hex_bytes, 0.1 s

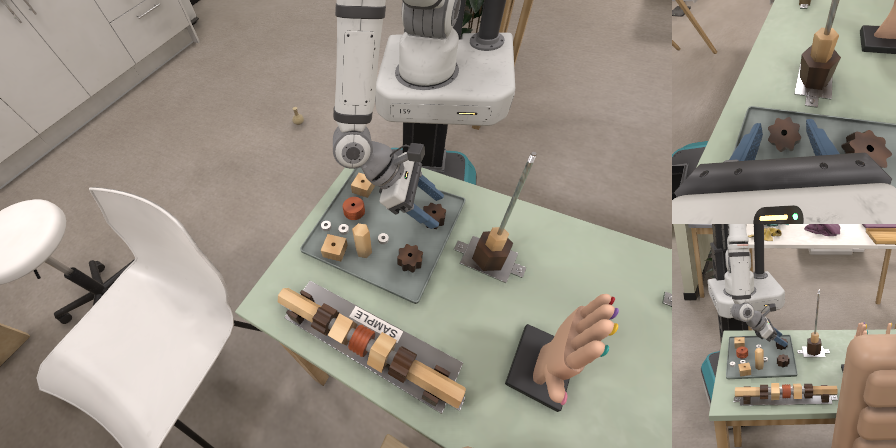R 116 612 443, 68 71 -20, -29 0 -96, 63. Camera 656, -12 82 57, 99 14 0

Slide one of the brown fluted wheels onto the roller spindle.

7C57FF8378008008006E2
